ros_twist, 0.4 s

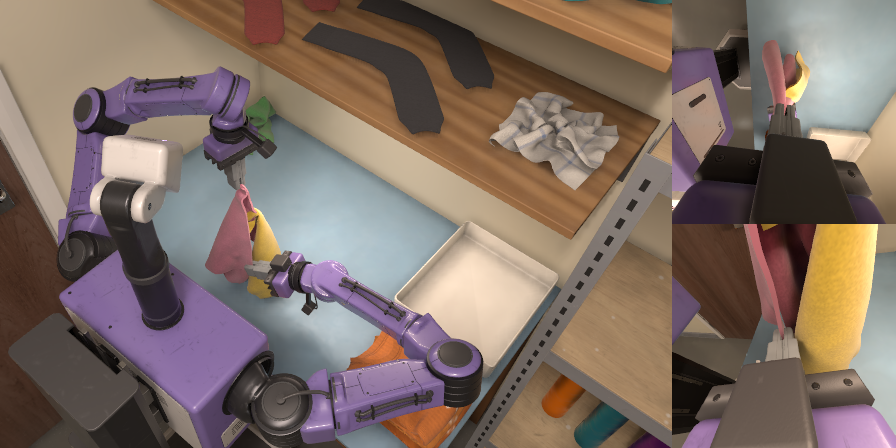R 323 72 121, -18 91 -37, 98 20 0, 3. L 342 110 367, 0 0 -100, 99 -14 0, 3. Base. Camera -197 -507 1189, 53 37 -76, 61 -79 4

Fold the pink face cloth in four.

right_twist: {linear: {x: 0.000, y: 0.000, z: 0.000}, angular: {x: 0.00, y: 0.00, z: 0.00}}
right_gripper: {position: 0.002}
left_twist: {linear: {x: 0.000, y: 0.000, z: 0.000}, angular: {x: 0.00, y: 0.00, z: 0.00}}
left_gripper: {position: 0.000}
cmd_vel: {linear: {x: 0.000, y: 0.000}, angular: {z: 0.000}}
